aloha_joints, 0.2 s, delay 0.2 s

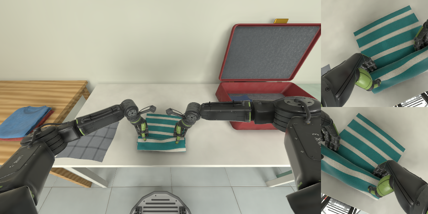R joints 84 34 -112 99 80 -56 74, 417 -89 40, -54 20 -82, 83 0 -55, 35, tips 15 22 125, 21 72 126, 4 72 126, -13 72 121, -28 74 109. L joints 59 33 -75 94 66 -79 63, 434 85 42, -55 -19 -82, -83 2 55, 35, tips 15 -22 124, 21 -71 125, 4 -71 125, -13 -72 122, -27 -74 109. Torso joints 415. Base. Head 0 46. Camera 104 0 625, 69 0 -72, 0 -100 0
[1.022, 0.581, -1.310, 1.645, 1.146, -1.373, 1.105, 0.36, 0.015, -0.022, 0.124, 0.021, -0.071, 0.125, 0.004, -0.071, 0.125, -0.013, -0.072, 0.122, -0.027, -0.074, 0.109, 1.466, 0.598, -1.948, 1.726, 1.399, -0.975, 1.300, 0.36, 0.015, 0.022, 0.125, 0.021, 0.072, 0.126, 0.004, 0.072, 0.126, -0.013, 0.072, 0.121, -0.028, 0.074, 0.109, 0.415, 0.000, 0.000, 0.000, 0.001, 0.801]

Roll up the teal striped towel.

[1.013, 0.650, -1.312, 1.829, 0.964, -1.321, 1.221, 0.44, 0.015, -0.019, 0.124, 0.021, -0.075, 0.125, 0.004, -0.075, 0.125, -0.013, -0.076, 0.122, -0.027, -0.078, 0.109, 1.518, 0.646, -1.985, 1.896, 1.120, -0.945, 1.527, 0.45, 0.015, 0.018, 0.125, 0.021, 0.076, 0.126, 0.004, 0.076, 0.126, -0.013, 0.076, 0.121, -0.028, 0.078, 0.109, 0.415, 0.000, 0.000, 0.000, 0.001, 0.799]
